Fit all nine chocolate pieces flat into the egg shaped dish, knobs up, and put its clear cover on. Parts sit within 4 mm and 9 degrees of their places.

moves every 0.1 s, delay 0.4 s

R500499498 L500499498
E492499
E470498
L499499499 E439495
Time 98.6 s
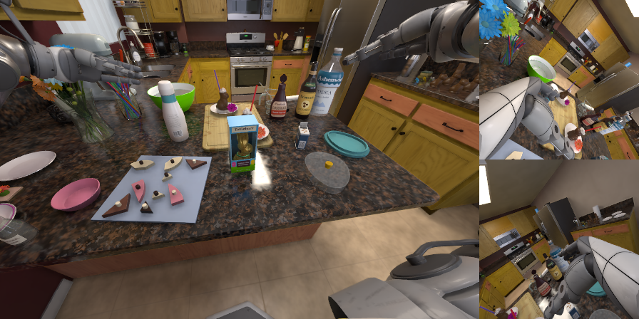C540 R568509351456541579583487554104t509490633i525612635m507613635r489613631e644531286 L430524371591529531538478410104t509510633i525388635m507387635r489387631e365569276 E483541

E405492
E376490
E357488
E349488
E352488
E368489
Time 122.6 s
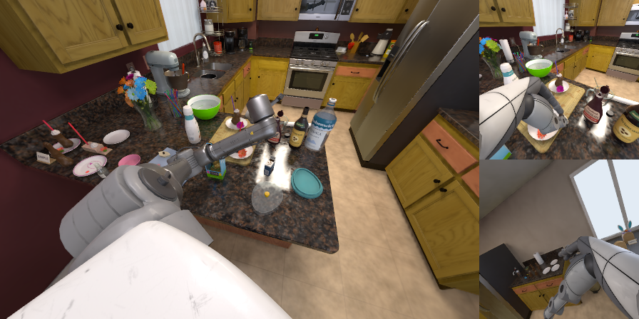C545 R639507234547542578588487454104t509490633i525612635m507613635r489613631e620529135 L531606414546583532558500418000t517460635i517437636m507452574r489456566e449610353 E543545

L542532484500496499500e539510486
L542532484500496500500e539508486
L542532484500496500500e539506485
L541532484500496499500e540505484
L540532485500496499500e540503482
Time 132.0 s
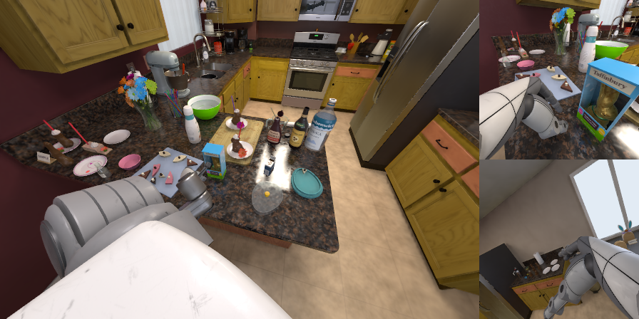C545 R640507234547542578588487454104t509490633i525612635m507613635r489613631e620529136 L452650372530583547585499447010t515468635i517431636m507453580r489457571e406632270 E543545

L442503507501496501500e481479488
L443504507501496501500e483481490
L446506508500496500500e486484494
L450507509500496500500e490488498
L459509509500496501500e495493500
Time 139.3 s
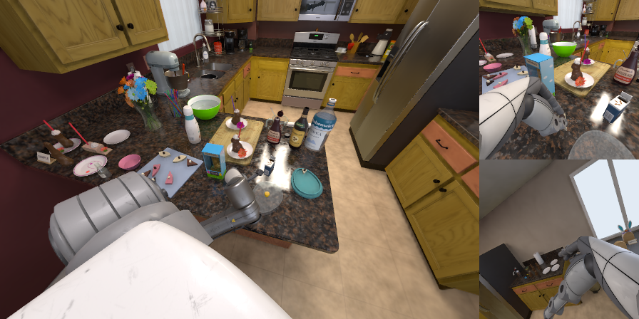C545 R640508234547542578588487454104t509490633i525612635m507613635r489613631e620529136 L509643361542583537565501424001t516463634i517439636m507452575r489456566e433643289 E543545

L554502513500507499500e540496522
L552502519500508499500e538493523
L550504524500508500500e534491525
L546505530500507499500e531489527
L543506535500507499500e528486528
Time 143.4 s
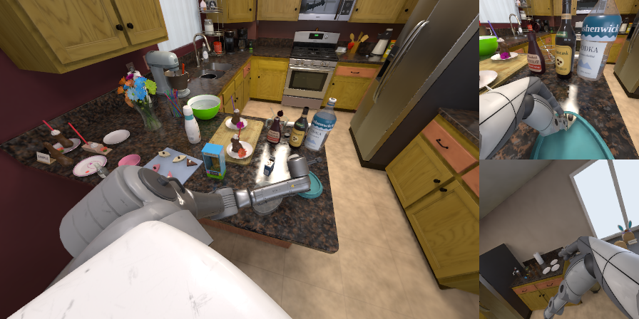C545 R639507234547542578588487454104t509490633i525612635m507613635r489613631e620529135 L584662394553584513524499403001t516463634i517439636m507452575r489456566e484632325 E543545

L499499502500499500500
L499499501
hold
hold
Lt500496499i500504499m500500499r500500499
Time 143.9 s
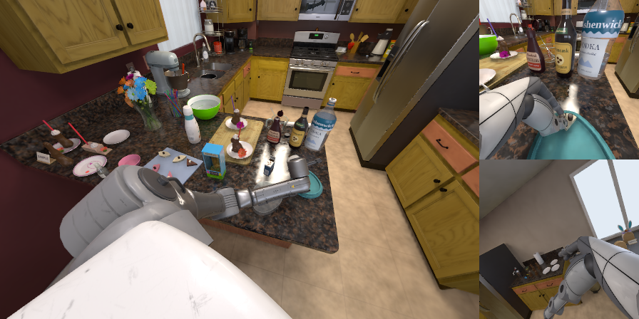C545 R639507234547542578588487454104t509490633i525612635m507613635r489613631e620529135 L585664395553584513525499403001t516463634i517439636m507452575r489456566e485632325 E543545

Lt500499500i500501500r500500499
Lt500501500i500499500m500500501r500500501
Lm500500501r500500501
Lt500501500i500499500
Lt500501500i500499500
Lt500503500i500497500
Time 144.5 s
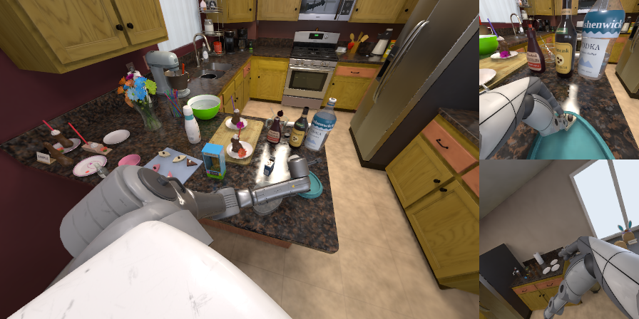C545 R639507234547542578588487454104t509490633i525612635m507613635r489613631e620529135 L585664396553584513525499403002t516463635i517438636m507452574r489456565e485632325 E543545

Lt499505500i499493500m500500501r500500501
Lt499504500m500500502r500501503
Lt500501500m500501504r500501504
hold
Lr500500502
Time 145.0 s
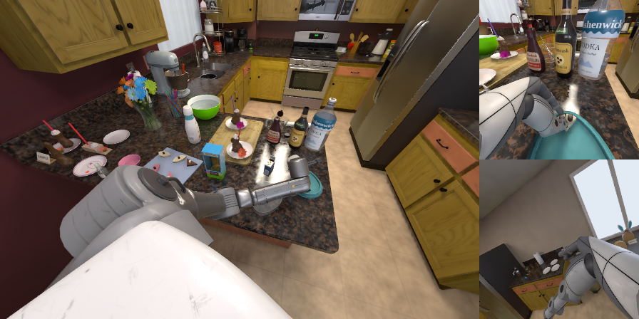C545 R639507234547542578588487454104t509490633i525612635m507613635r489613631e620529135 L585664396553584513525499403005t516465635i517437636m507452575r489456566e485632325 E543545

hold
L498498500m499500501
hold
L499497500
L499497499
L498493498
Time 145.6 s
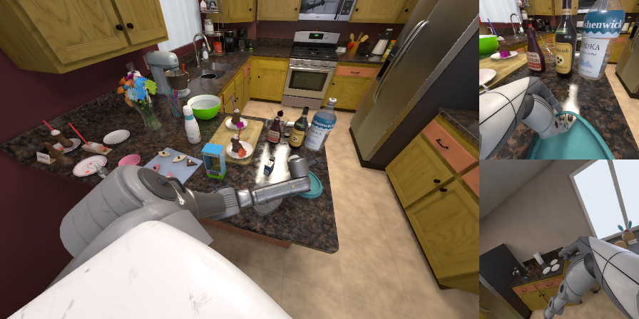C545 R639507234547542578588487454104t509490633i525612635m507613635r489613631e620529135 L585664396553584513525499403010t515468635i516430636m507453579r489457571e485632325 E543545

L497489497e498498504
L493485492
L489482484
L482482471
L476484459e479514482
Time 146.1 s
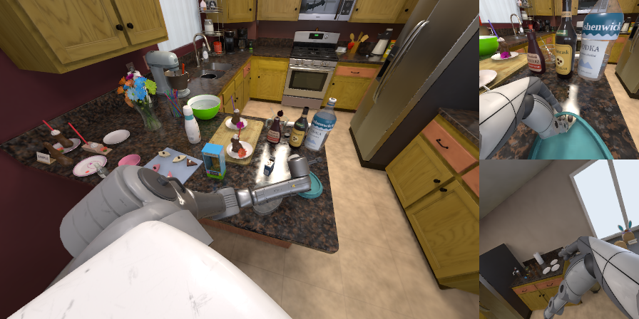C545 R639507234547542578588487454104t509490633i525612635m507613635r489613631e620529135 L584662395553584513525499403010t515468635i516430636m506453580r489457571e485632325 E543545

L472489452e475516477
L470492450e474516473
L469495450500500500500e473516471
L466498452e471514470
L460499458e465512472
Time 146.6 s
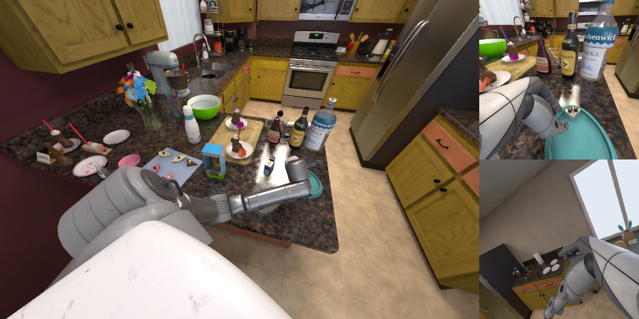C545 R639507234547542578588487454104t509490633i525612635m507613635r489613631e620529135 L576653381553584514526500403010t515468635i516430636m506453580r489457571e478636321 E543545

L453499466e459508474
L447499475e452504477
L443500483500499500500e447500480
L441500490e444496483
L440500496e442491484
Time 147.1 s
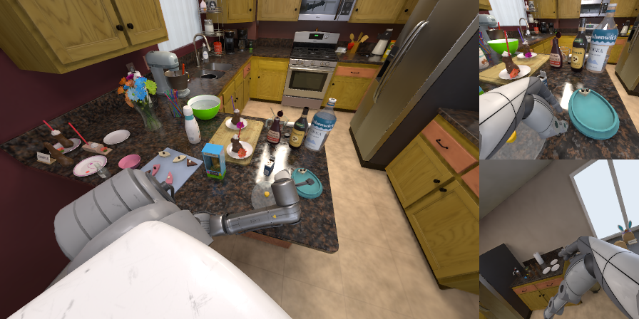C545 R639508234547542578588487454104t509490633i525612635m507613635r489613631e620529135 L559651358553584514526500403010t515468635i516430636m506453580r489457571e462643306 E543545

L440500501e441485486
L441501504e440480487
L441501507e441476487
L441500510500499499500e442471487
L442500512
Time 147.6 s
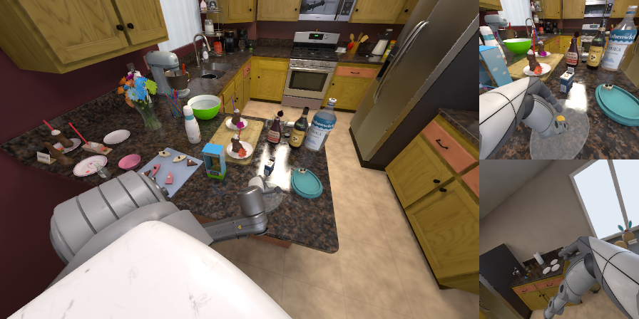C545 R639507234547542578588487454104t509490633i525612635m507613635r489613631e620529136 L530651352553583515526500404010t515468635i516430636m506453580r489457571e434643296 E543545

L443500513
L443501515e451461486
L443501516e455458486
L443501517e460458485
L443501517e466459484
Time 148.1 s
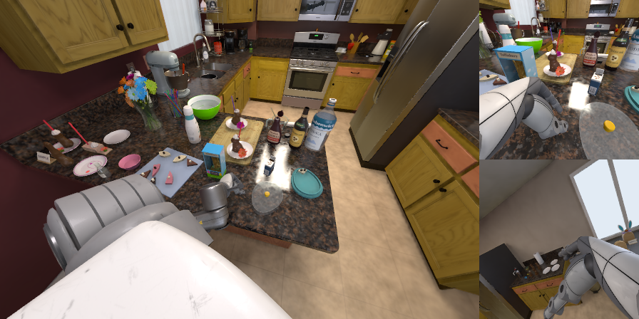C545 R640507234547542578588487454104t509490633i525612635m507613635r489613631e621529136 L500652356554583515527500404010t515468635i516430636m506453580r489457571e404629289 E543545

L443500517e471461485
L444500517e475463486
L444501517e479465487
L444501517e483467489
L444501517501499500500e485469492
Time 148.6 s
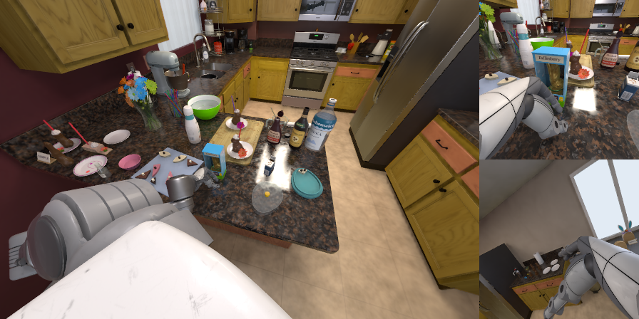C545 R640508234547542578588487454104t509490633i525612635m507613635r489613631e621529136 L471652365554583514527499404010t515468635i516430636m506453580r489457571e381607281 E543545

L444501518
L444501518
L444500517500499500500
L445501517
L445501518
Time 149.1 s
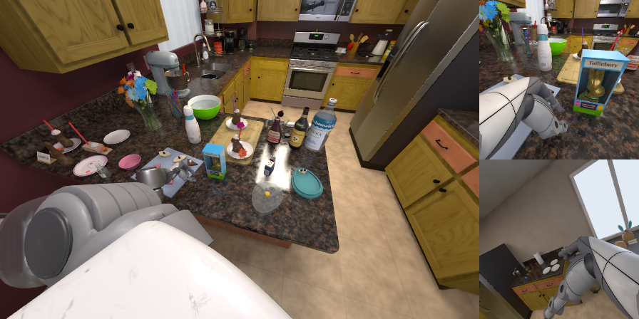C545 R640507234547542578588487454104t509490633i525612635m507613635r489613631e621529136 L442652375554583515527500404010t515468635i516430636m506453580r489457571e370588276 E543545

L444501518
L444500517
L445501518
L446502518
L449504518
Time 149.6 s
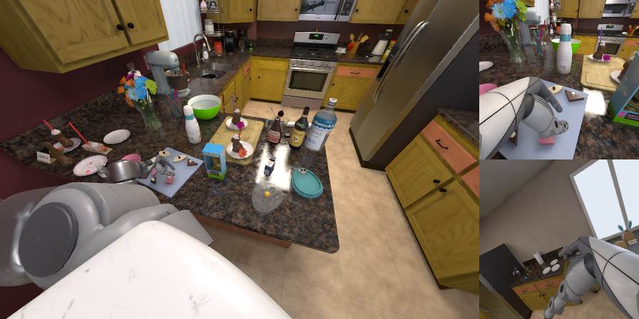C545 R640507234547541578588487454104t509490633i525612635m507613635r489613631e621529136 L413653384554582515527500404010t515468635i516430636m506453580r489457571e366574278 E543545

L454506517
L465508514
L477509511e505511516
L488510507500499501500e504513510
L496509504
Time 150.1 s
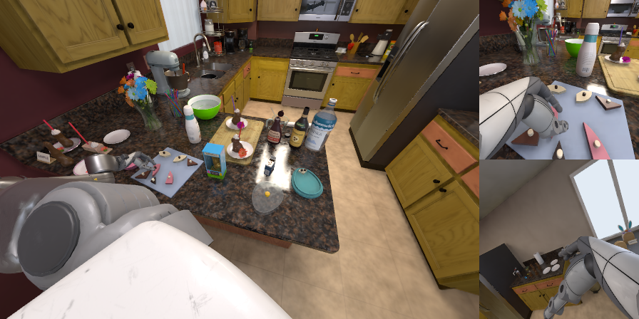C545 R640507234547542578588487454104t509490633i525612635m507613635r489613631e621529135 L385654394555582515527500404010t515468635i516430636m506453580r489457571e365564289 E543545

L500504502
hold
hold
hold
hold
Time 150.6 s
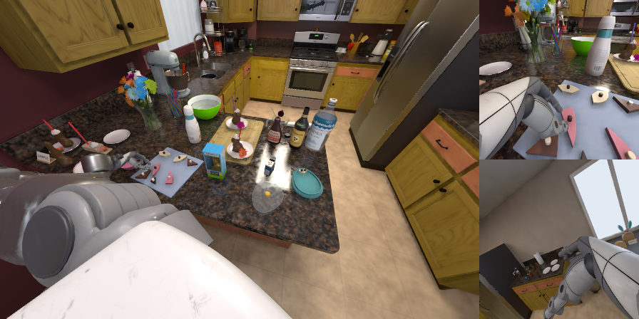C545 R640507234547542578588487454104t509490633i525612635m507613635r489613631e621528135 L376659398554583515528500404010t515468635i516430636m506453580r489457571e368568297 E543545

L501499499
L502499498
hold
hold
hold
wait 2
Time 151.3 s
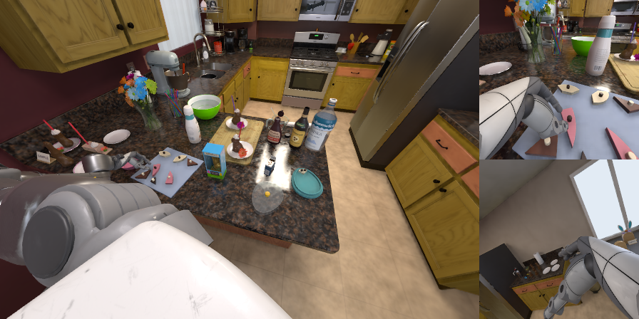C545 R640507234547542578588487454104t509490633i525612635m507613635r489613631e621528135 L377659398554583516528500404010t515468635i516430636m506453580r489457571e368568297 E543545

hold
L506500503
L512502506
L513507507
L510511505
L505511503
L502509500
L500504499
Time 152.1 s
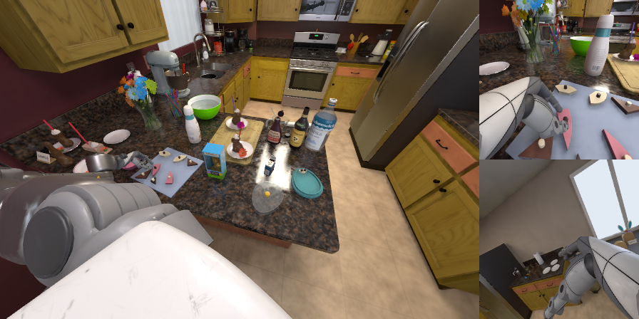C545 R640507234547542578588487454104t509490633i525612635m507613635r489613631e621528135 L380660400554583516528500404010t515468635i516430636m506453580r489457571e368569297 E543545

hold
L500501499t501496500i501506500
Lt501495500i501507500
Lt501495500i501508499
Lt501494500i501508500
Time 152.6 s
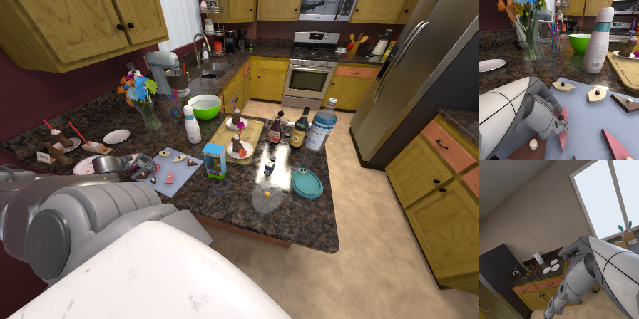C545 R640507234547542578588487454104t509490633i525612635m507613635r489613631e621528135 L382665401554583516528500404010t516467634i516430636m506453580r489457571e369573299 E543545

Lt501495500i500502500
Lt500498500i500503499
Lt501495498i501508497m500500499r500500499
Li501507497m501500497r500500497
Li501505498m501500496
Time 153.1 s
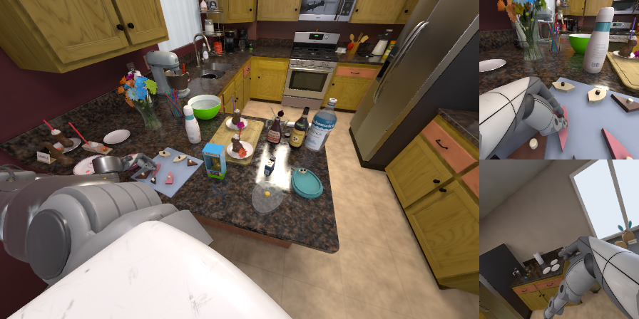C545 R640507234547542578588487454104t509490633i525612635m507613635r489613631e621528136 L382665401554583516528500404001t516463635i517438637m506453580r489457571e369573299 E543545

Li501504498r500500497
Lm500500497r500499497
hold
hold
L500497499
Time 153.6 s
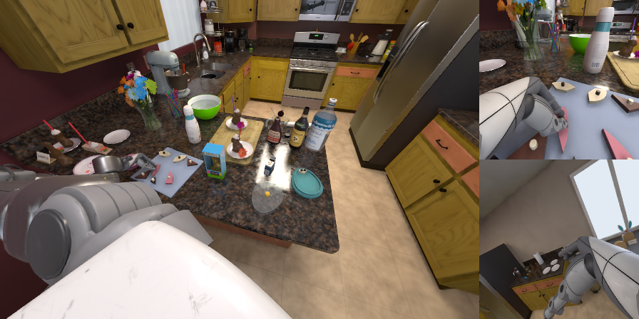C545 R640507234547542578588487454104t509490633i525612635m507613635r489613631e621528135 L382665402554583516528500404001t516464635i518441636m507453577r489457568e369573299 E543545

L501492498
L503485497
L507478495
L517472488
L529470481
L539474475
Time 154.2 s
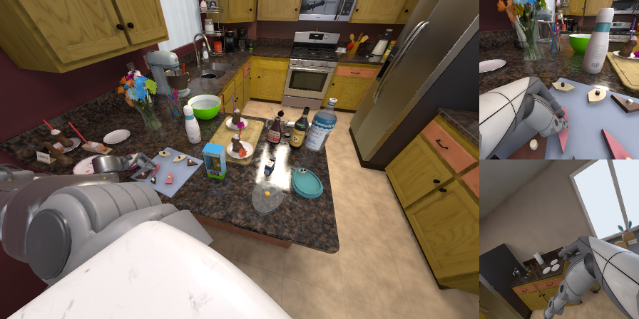C545 R640507234547542578588487454104t509490633i525612635m507613635r489613631e621528135 L382663401554583515528500404001t516465635i518442636m507453575r489456566e369572299 E543545

L545480472
L549487470
L550492469
L550494469
L550495469e502515477
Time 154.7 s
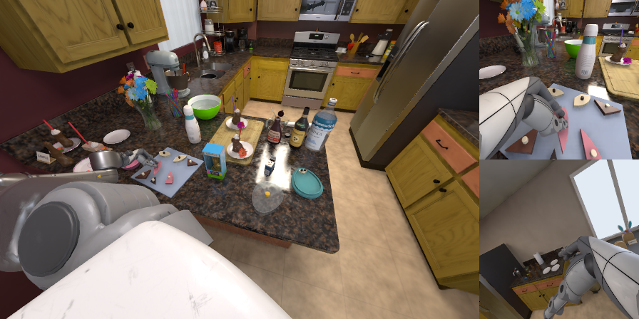C545 R640507234547542578588487454104t509490633i525612635m507613635r489613631e621528135 L393651394553583516528500404001t516465635i518442636m507453575r489456566e365564289 E543545

L550496469e504517482
L550497470e505519485
L550497471e506522487
L551496473500500499500t503492498i500502498m500499499e508526491
L553497475500498499500e511532496
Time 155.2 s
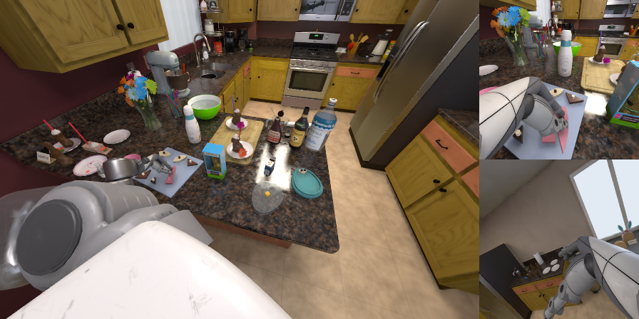C545 R640507234547542578588487454104t509490633i525612635m507613635r489613631e621528136 L418647379553583516529500404001t516465635i518442636m507453575r489456566e365570273 E543545

L554497477500497500500
L555497480499496500500
L555498483499496499500t503492498
L556499487499496499500t503492498e531552521
L557499490500496500500t503492498e538554527
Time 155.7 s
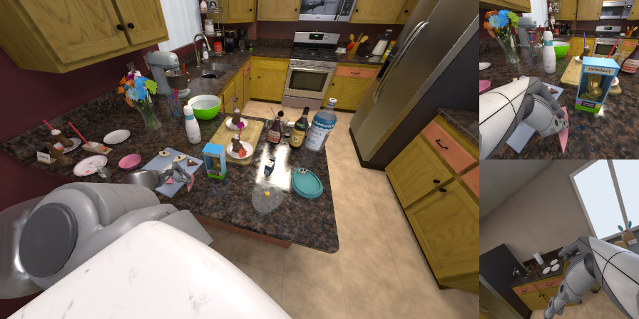C545 R640507234547542578588487454104t509490633i525612635m507613635r489613631e621528136 L445645364553583517530501405001t516465635i518442636m507452574r489456566e369584267 E543545

L557499494500496500500t503492498e546555530
L558500496499496500500t503492498e554554531
L558501499499496500500t503492498e561551531
L558501502499496500500t503492498e566545529
L557501505500496500500e568538528
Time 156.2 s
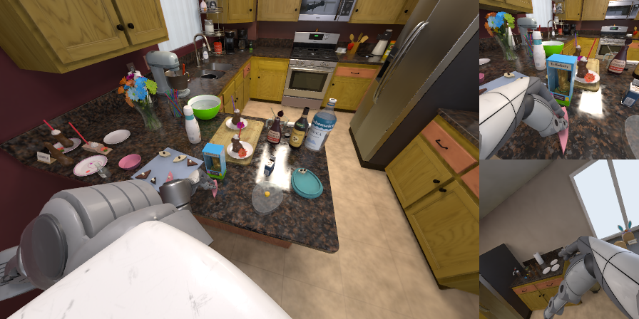C545 R640507234547542578588487454104t509490633i525612635m507613635r489613631e621528136 L474644356552583522538501408001t516465635i518442636m507452574r489456566e384611274 E543545

L557501507500496500500e568531526
L556501510500496499500e568524524
L555501512499495499500e567517522
L554502514499495500500e564511521
L554502516500496500500e562505521
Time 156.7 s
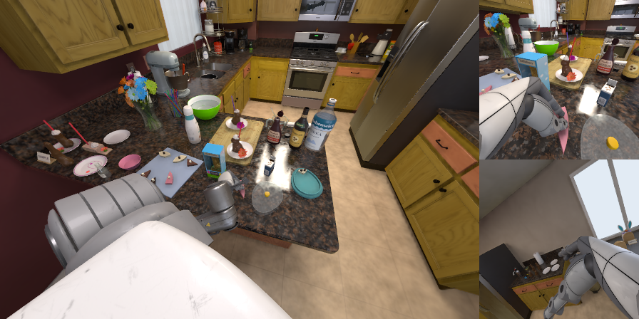C545 R640508234547542578588487454104t509490633i525612635m507613635r489613631e620529136 L504645356549583526546501411001t516465635i518442636m507452574r489456566e416636289 E543545

L554502518500496499500e559501520
L553502519500495499500e557497518
L552502519500495500500e557494517
L552503519500496500500e555490516
L553503519500496499500e554487515
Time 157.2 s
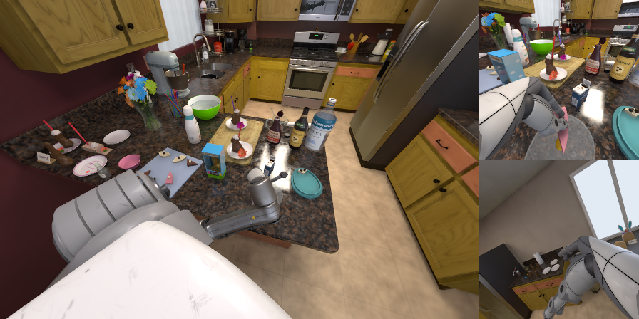C545 R639508234547542578588487454104t509490633i525612635m507613635r489613631e620529135 L534646363547583530553500415001t516465635i518442636m507452574r489456566e450644301 E543545

L553502520500495499500e553483514
L552503520500495499500e553480513
L551505520501495499500e551477512
L548508519501495499500e549475510
L543510517500496499500e545474508
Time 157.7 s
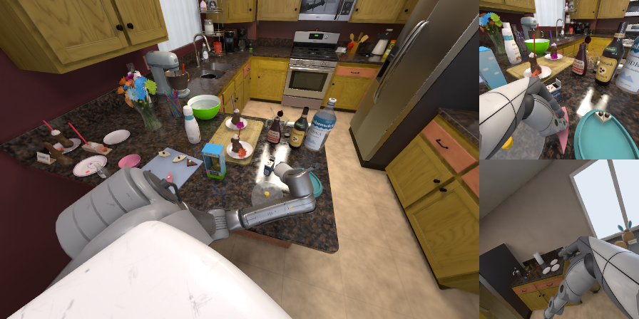C545 R639508234547542578588487454104t509490633i525612635m507613635r489613631e620529135 L562648373544583533560500420001t516465635i518442636m507452574r489456566e479641309 E543545

L533511512500497499500e535478505
L521512508500497499500e525484503
L510512505
L503510503
hold
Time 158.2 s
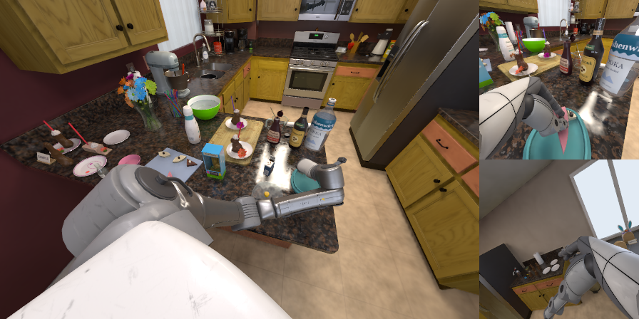C545 R639508234547542578588487454104t509490633i525612635m507613635r489613631e619529135 L589652383541583538567500426001t516465635i518442636m507452574r489456566e505629315 E543545

L498501500
L498500500
hold
hold
hold
